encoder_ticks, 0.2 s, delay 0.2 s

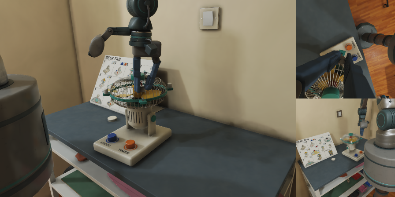R joints 13 31 122 2 30 -79, 452 -91 255, -7 3 -100, -89 44 8, 15. Torso joints 411. Base. Camera 72 -680 464, 54 78 -33, 81 -58 -4
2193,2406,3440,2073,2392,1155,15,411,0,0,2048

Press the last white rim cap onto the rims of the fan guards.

2194,2442,3440,2076,2357,1151,0,411,0,0,2048
